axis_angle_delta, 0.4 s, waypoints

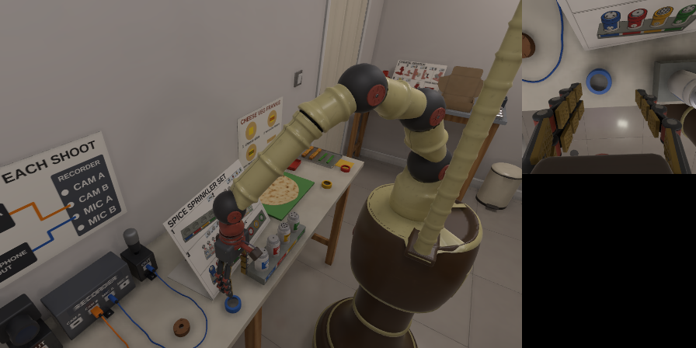R 408 544 970, 0 -1 -100, -1 -100 1, 74. Base. Camera 51 953 1695, 46 -70 -55, -83 -56 1

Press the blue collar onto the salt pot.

position: 0.1 1.7 -5.3; rotation: 0.98 -0.20 0.02 0.7; gripper: 7.8
base: 0.0 0.0 0.0
